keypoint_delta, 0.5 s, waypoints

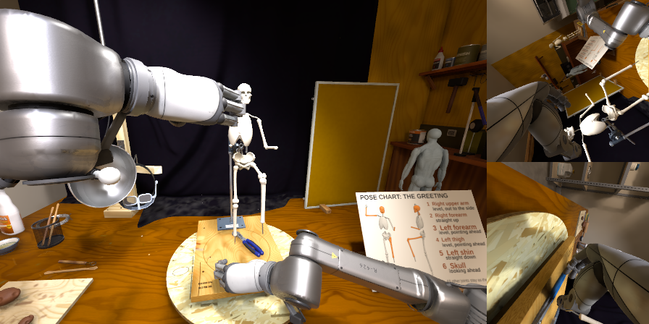R -20 452 467, -15 46 88, -98 5 -20, 42, tips 14 21 134, 25 80 135, 7 80 135, -11 80 131. L -67 19 395, 3 18 98, -100 1 2, 74, tips 11 -6 134, 25 -95 136, 7 -97 136, -12 -96 132. Base. Head 0 15. Camera 543, 0 26 96, 100 0 0

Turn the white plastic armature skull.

R504500529496499500505498501t500500500i500500500m500500500 L500500500495500500504500500t500500500i500500500m500500500r500500500 B500500500
